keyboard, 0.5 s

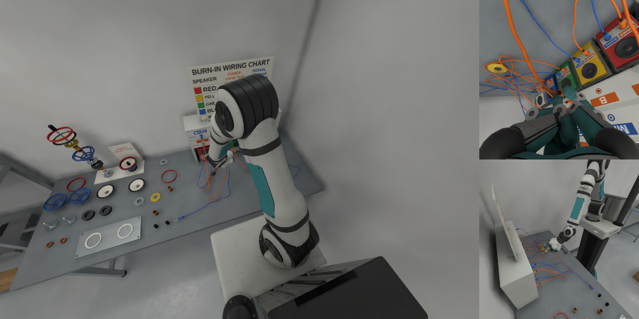R -68 739 575, 13 78 61, -6 -61 79, 27, tips 0 40 59, -15 10 70, 13 4 141, -8 7 141, 11 0 74. Base. Camera 918, 0 80 61, 100 0 0

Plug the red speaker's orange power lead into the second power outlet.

> a32 f3 w79 i1 q20 l7 x15
